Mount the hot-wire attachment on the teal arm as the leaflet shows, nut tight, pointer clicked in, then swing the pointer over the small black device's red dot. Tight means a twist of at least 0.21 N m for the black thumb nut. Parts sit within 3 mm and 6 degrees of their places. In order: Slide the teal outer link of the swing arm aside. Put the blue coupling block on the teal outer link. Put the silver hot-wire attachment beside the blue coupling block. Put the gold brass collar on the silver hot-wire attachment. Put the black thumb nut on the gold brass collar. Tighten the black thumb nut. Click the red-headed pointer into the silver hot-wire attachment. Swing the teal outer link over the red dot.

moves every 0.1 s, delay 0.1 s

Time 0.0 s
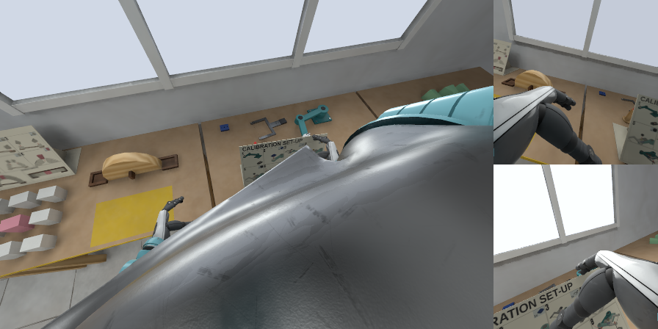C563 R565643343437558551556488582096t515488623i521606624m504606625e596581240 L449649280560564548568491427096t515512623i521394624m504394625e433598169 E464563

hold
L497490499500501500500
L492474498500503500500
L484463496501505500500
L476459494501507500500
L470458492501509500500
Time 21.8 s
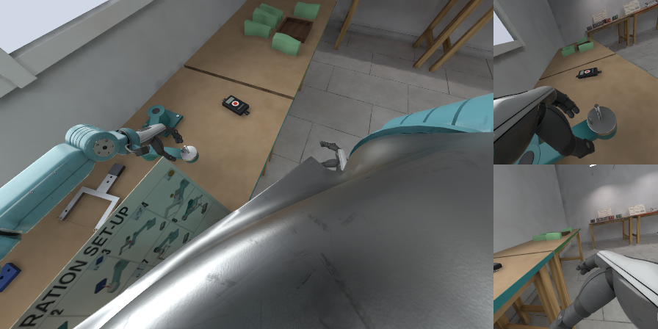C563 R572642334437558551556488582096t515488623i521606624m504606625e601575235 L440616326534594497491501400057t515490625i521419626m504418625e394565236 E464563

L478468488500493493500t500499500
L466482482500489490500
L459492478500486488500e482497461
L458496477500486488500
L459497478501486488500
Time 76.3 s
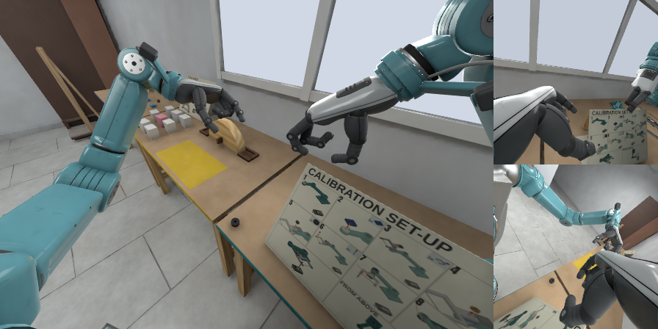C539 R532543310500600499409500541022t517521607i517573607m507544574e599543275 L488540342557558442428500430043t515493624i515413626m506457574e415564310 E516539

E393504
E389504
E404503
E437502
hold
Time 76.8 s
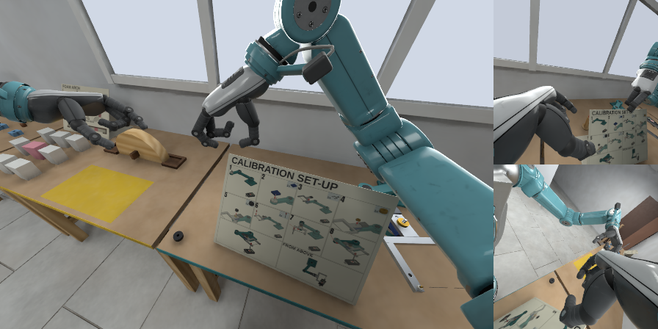C540 R488543315500600499400500492022t517521607i517573607m507544574e564543317 L434540322578558477472500404043t515493624i515413626m506457574e386563258 E486540

hold
hold
hold
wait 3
Rt500499502i499502504m499500502
Rt501492511i500511513m499503518
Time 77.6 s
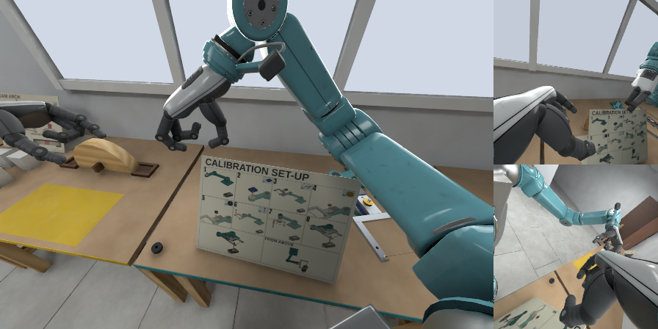C540 R479543313500600499402500480023t517521607i517573608m507544574e553543324 L424540314580558486483500402043t515493624i515413626m506457574e383563245 E480540

Rt501481517i503523517m498519539
Rt498472513i504527511m500551546
Rt500476506i506519504m501554533
Rt500486501i505508500
Rt499494499i503502499m501521500
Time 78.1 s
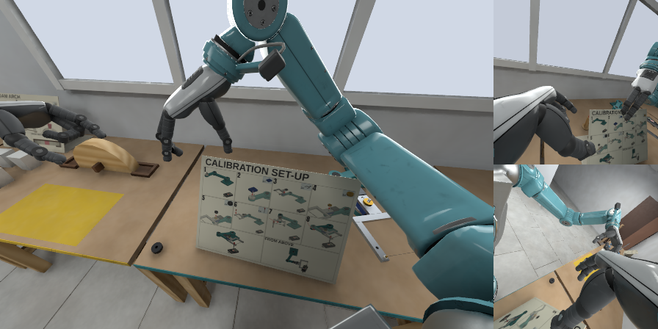C540 R479543313500600499402500480092t517491624i521605624m506593627e553543324 L424540314580558486483500402043t515493624i515413626m506457574e383563245 E480540

hold
R499500501t498502501i501498501m500502499
R488501509501502501500t499507501i501494500m500492500
R474504518501503503500t500513501i501490500m500488500
R465515522501503501500t500513501i500490500m500489500
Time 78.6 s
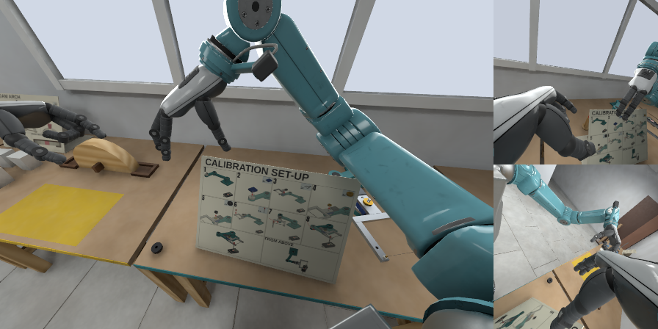C540 R475543316499600500402499482092t515492624i524598626m506600626e552543324 L424540314580558486483500402043t515493624i515413626m506457574e383563245 E480540

R462527521502502499500i500490499m500489499
R464537518502500497500i500490500m500488500
R466543515502499495500t500502498i500489500m500488500
R468546512502498494500t500506499i500495500m500494500
R469548510502498494500t500509500i500495500m500495500
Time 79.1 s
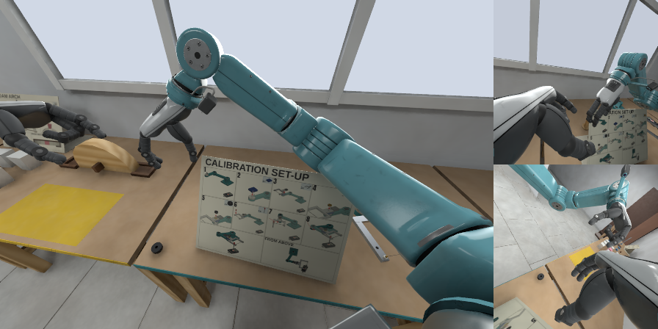C540 R457560325504600502402505483062t515505625i524582626m506582625e540546322 L424540314580558486483500402043t515493624i515413626m506457574e383563245 E480540

R471549507502498494500t500510500i500496500m500496500
R472549503501498495500t500502500
R473549498501498497500i500499500m500499500
R474549492t500503500e483510491
R476548485500499501500i500498500m500498500e491507494
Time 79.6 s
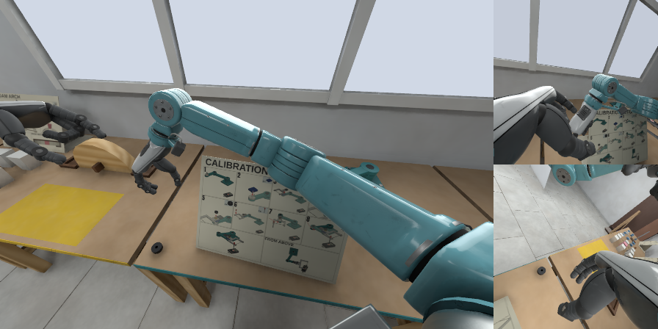C540 R443585327513599504403514480050t515512625i524577626m506577625e526553316 L424540314580558486483500402043t515493624i515413626m506457574e383563245 E480540

R479546479499500504500t500501500i500499500m501500500e497507497
R482545472499500506500t500502500e502510499
R485544468498501507500t500501500i500501500m500501500e505517498
R488543469498501507500e504524495
R490542473498500507500e502520495
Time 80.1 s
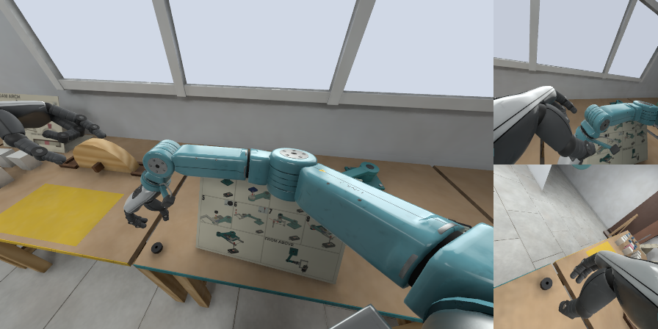C540 R432611313505600502402505480046t515516625i524577626m506577625e524561313 L424539314580558486483500402043t515493624i515413626m506457574e383563245 E480540

R493536481e500514495
R497528489499500503500e499512495
R499516496
R500506499
hold
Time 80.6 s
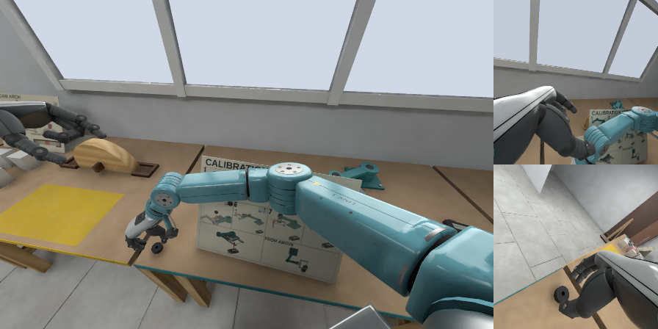C540 R430623308500600500402500480046t515516625i524577626m506577625e524566311 L424540314580558486483500402043t515493624i515413626m506457574e383563245 E480540

hold
R500508500
R501514500
R501517500
R500515500
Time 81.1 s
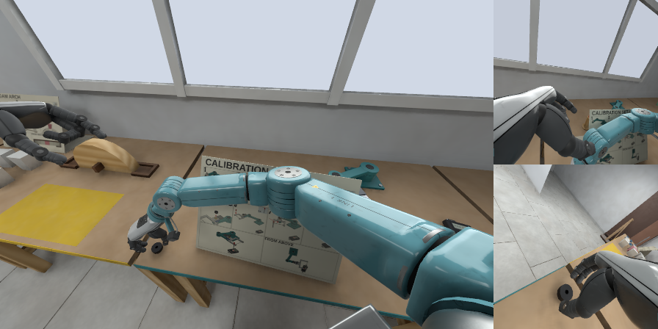C540 R430627307500600500402500480046t515516625i524577626m506577625e524568310 L424540314580558486483500402043t515493624i515413626m506457574e383563245 E480540

R500513500
R500509500
R500505500
hold
hold
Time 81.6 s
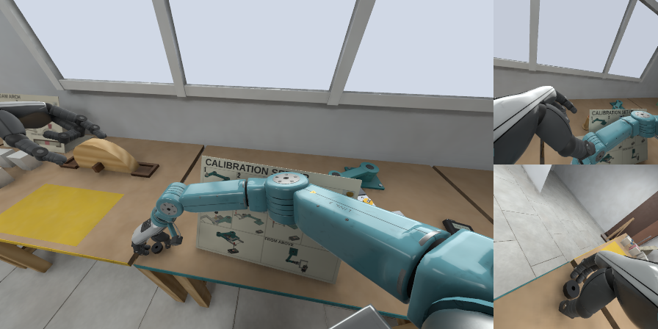C540 R430632307500600500402500480046t515516625i524577626m506577625e523571309 L424540314580558486483500402043t515493624i515413626m506457574e383563245 E480540

hold
Rt500505500i500494500m500495500
hold
Rt500505500i500494500m500495500
Rt500505500i500494500m500495500
Rt500505500i500494500m500495500
Rt500505500i500494500m500495500
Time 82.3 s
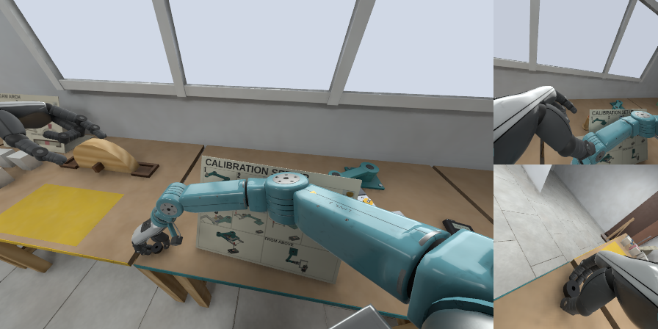C540 R430632307500600500402500480034t515522625i524570626m506571625e523571308 L424540314580558486483500402043t515493624i515413626m506457574e383563245 E480540

Rt500505500i500494500m500495500
Rt500501500i500499500m500495500
Rt500502499i500497499m500499500
Rt500508498i499495499m500498499
Rt501513497i499493498m500497498
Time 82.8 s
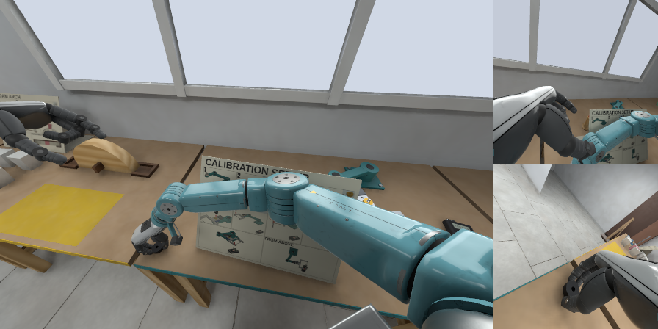C540 R430632307500600500402500480027t515524625i524565626m506566626e523571309 L424540314580558486483500402043t515493624i515413626m506457574e383563245 E480540

hold
Rm500496498
R500496500
R500489500
R500479502t502512497
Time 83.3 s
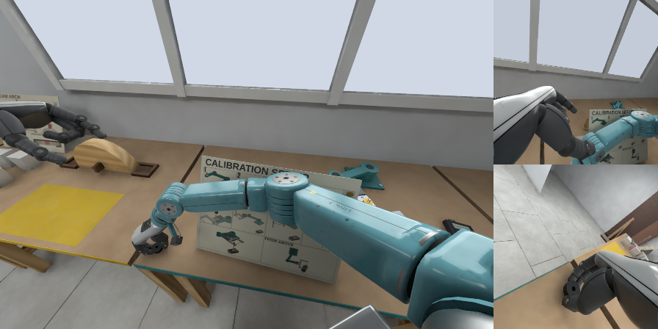C540 R430632307500600500402500480024t515525625i524564626m506566625e523570309 L424540314580558486483500402043t515493624i515413626m506457574e383563245 E480540

R501468504500499500500t502513497m500496499
R502459508500497500500i499493498
R504453513500495500500e502474512
R507452517500494499500m500495498
R511453521500494499500t502514497i498492498
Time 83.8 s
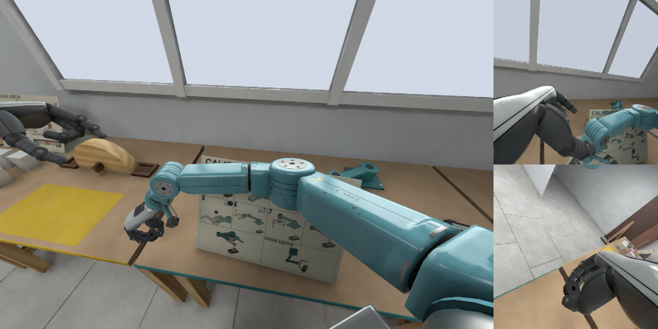C540 R431614311500600500403500476024t515526624i525565626m506566625e525562313 L424540314581558486483500402043t515493624i515413626m506457574e383563245 E480540

R516455521499493500500m500494498
R521456520499493500500
R526458519500494500500
R529460517500495500500
R531461516500495500500e522480510
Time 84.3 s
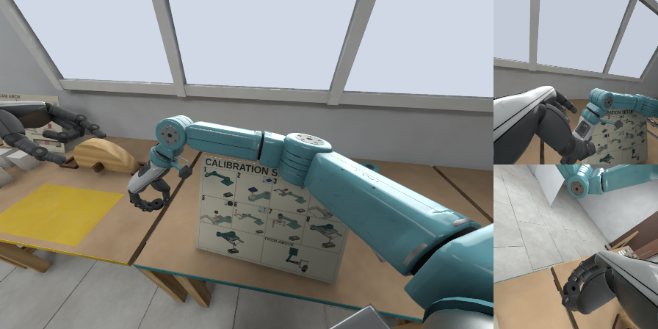C540 R440590321500600500406500465024t515526625i524565626m507566625e531551319 L424540314581558486483500402043t515493624i515413626m506457574e383563245 E480540

R532460515500494499500e521479508
R533460513499494499500e521481506
R532461512499494499500e518480505
R533461510500493499500
R533460509500493500500
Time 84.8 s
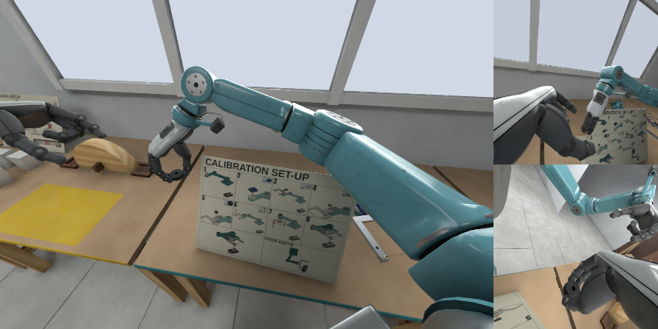C540 R457569328500600500410500456024t516526625i524565626m507566625e542541323 L424540314581558486483500402043t515493624i515413626m506457574e383563245 E480540

R532459508500492500500
R532459507499492499500
R530462505499493499500
R526468505500494499500
R519478504500496500500
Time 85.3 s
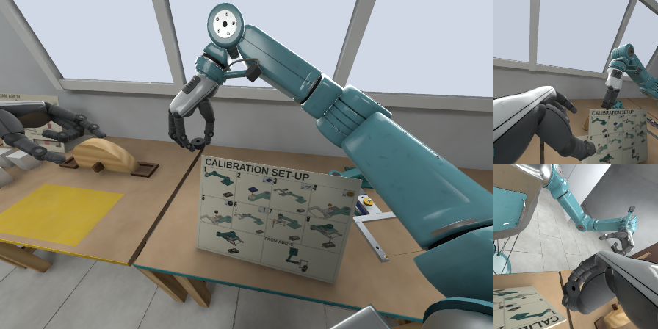C540 R474548332500600500417500444024t516526625i524565626m507566625e550531323 L424539314581558486483500402043t515493624i515413626m506457574e383563245 E480540

R509490502500498500500
hold
hold
L500483500
L500465500
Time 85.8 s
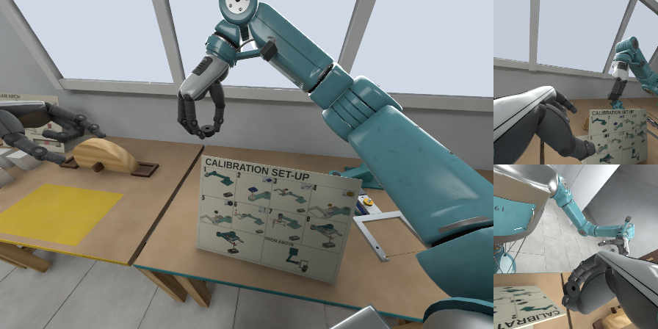C540 R479542333500600500420500440024t516526625i524565626m507566625e551528323 L424539314580558486483500402043t515493624i515413626m506457574e383563245 E480540

L501459500
R500500500 L500465500
L500478500
hold
hold
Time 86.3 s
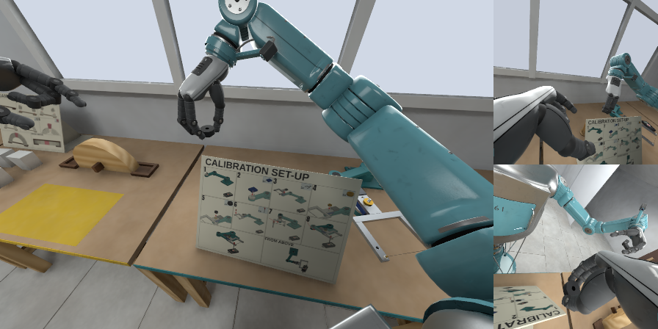C540 R479543333500600500420500441024t516526625i524565626m507566625e551528323 L424523314580558486482500402043t515493624i515413626m506457574e384552251 E480540

hold
B500497499
B498489495
L501500500 B495478490
B493467484
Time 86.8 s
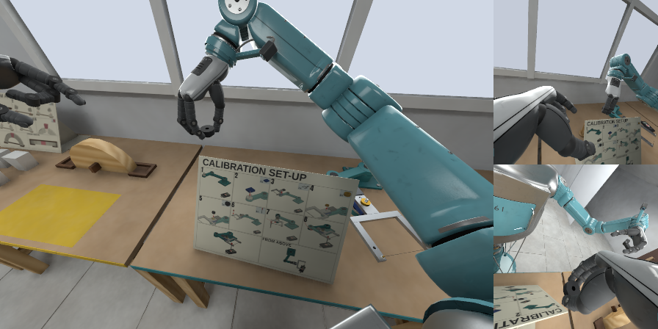C540 R479543333500600500420500441024t516526625i524565626m507566625e550528323 L424523314581557486483500402043t515493624i515413626m506457574e384552250 E480540

B491457480
B489449476
B487444473
B486440471
B485437470
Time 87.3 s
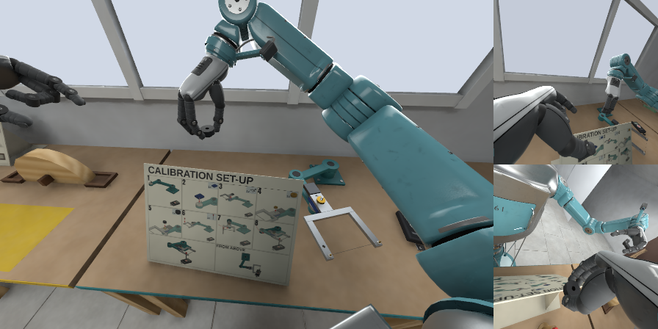C540 R479543333500600500420500441024t516526625i524565626m507566625e547528323 L424523314581558486483500402043t515493624i515413626m506457574e380552249 E480540

B485437470
B486439471
B487444473
B489450476
B491458480
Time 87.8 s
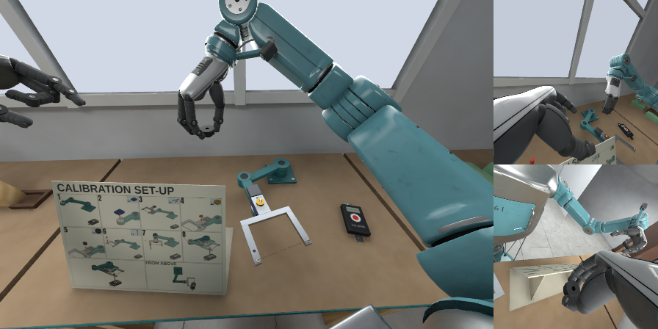C540 R479543333499600500420500441024t516526625i524565626m507566625e547528323 L424523314580558486483500402043t515493624i515413626m506457574e380552249 E480540

B493467485
B495478489
B497489494
hold
hold
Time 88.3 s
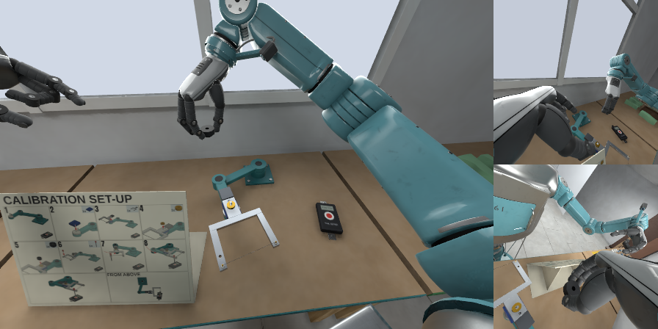C540 R479543333499600500420500441024t516526625i524565626m507566625e551528323 L424523314580558486483500402043t515493624i515413626m506457574e383552251 E480540

hold
hold
hold
hold
hold
R501497500
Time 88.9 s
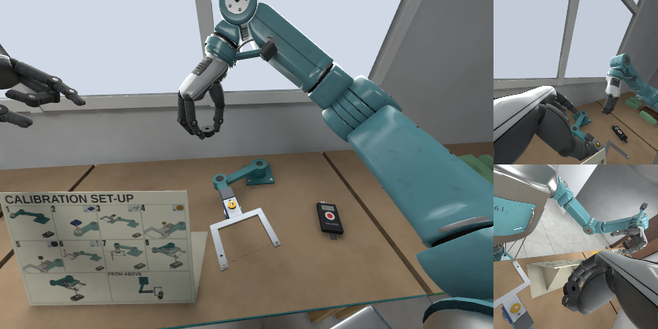C540 R479543333500600500420500441024t516526625i524565626m507566625e551528323 L424523314580558486483500402043t515493624i515413626m506457574e384552251 E480540

R502498499500499500500
R505513497500496500500
R508532496500494500500
R510545495499493500500
R511550494499492500500
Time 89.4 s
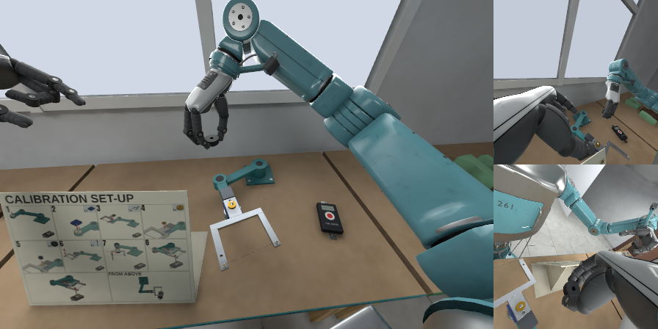C540 R481550332500600500423500436024t516526625i524565626m507566625e554532324 L424523314580558486483500402043t515493624i515413626m506457574e384552251 E480540

R511552494499491500500e516530500
R511553494500491500500e515528499
R511553494500492499500e514528497
R511552494499492499500e512528496
R509546495499494500500e509524496
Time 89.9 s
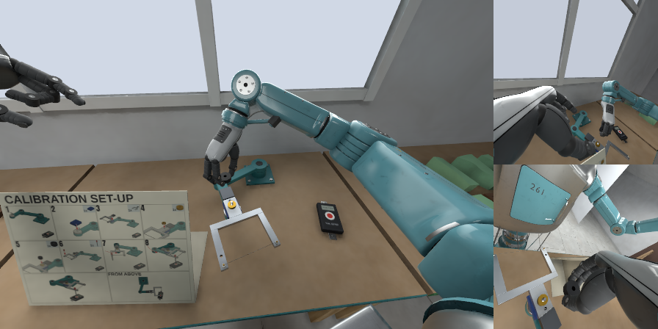C540 R487578329500600499434500425024t516526625i524565626m507566625e561548324 L424523314580558486483500402043t515493624i515413626m506457574e384552251 E480540

R506540497500496500500e507520496
R503530498500497500500e504514496
R502521499
R501511500
hold
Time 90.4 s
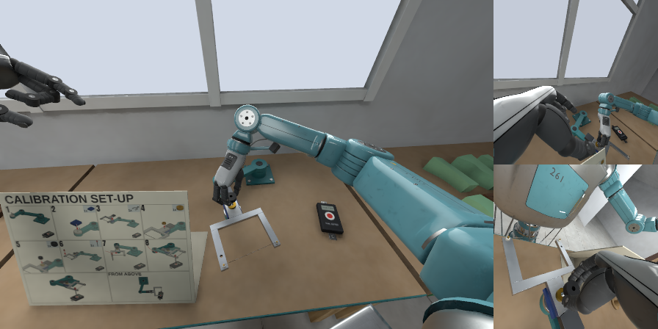C540 R489595327500600498439499421024t516526625i524565626m507566625e564558322 L424523314580558486483500402043t515493624i515413626m506457574e384552251 E480540

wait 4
R499499500
hold
hold
hold
R500501500
R500503500
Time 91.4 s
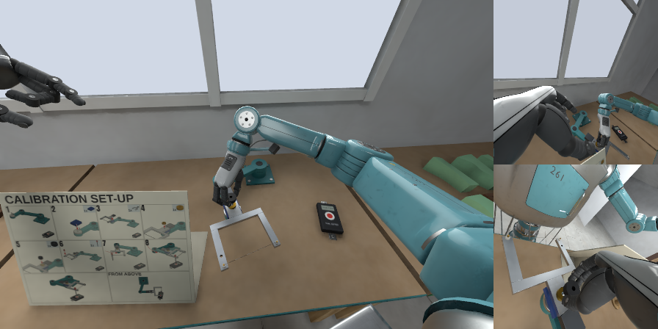C540 R489595327500600498439499421024t516526625i524565626m507566625e564558322 L424523314580558486483500402043t515493624i515413626m506457574e384552251 E480540

R500504500500500499500
R500503500
R500503500
R500504500
R500505500
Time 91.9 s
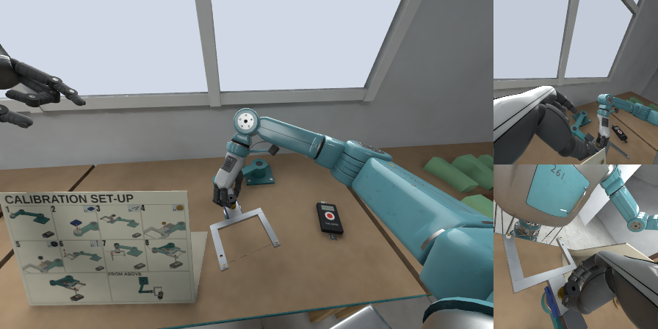C540 R489597327501600499439500421024t516526625i524565626m507566625e564559321 L424523314580558486483500402043t515493624i515413626m506457574e384552251 E480540

R500505500
R500504500
hold
R500501500
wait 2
Re501495501
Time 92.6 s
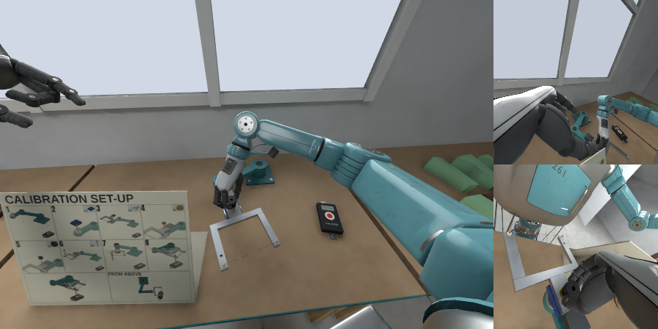C540 R489598327501600499439500421024t516526625i524565626m507566625e564560321 L424523314580558486483500402043t515493624i515413626m506457574e384552251 E480540

Re503486503
Re504480504
Re504478504
Re502477504
Re501477503
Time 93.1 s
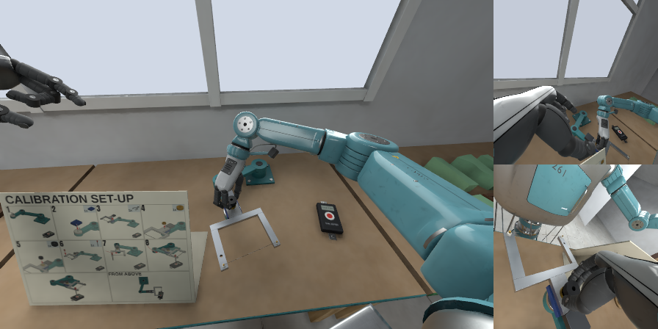C540 R489599327501600499439500421024t516526625i524565626m507565625e565553323 L424523314580558486483500402043t515493624i515413626m506457574e384552251 E480540

Re500479502
Rm499495499
hold
hold
R500501500501500501500
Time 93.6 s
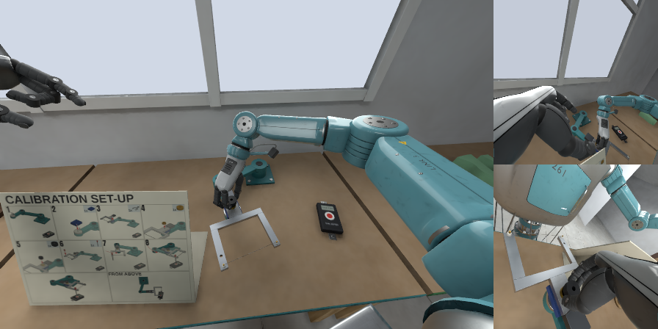C540 R489599327501600498439499421024t516526625i524565626m506565625e566545324 L424523314580558486483500402043t515493624i515413626m506457574e384552251 E480540

R500502501502503501500
R500502501501513501500
R500502501501525500500e523495497
R500502501501538500500
R500502501500546500500
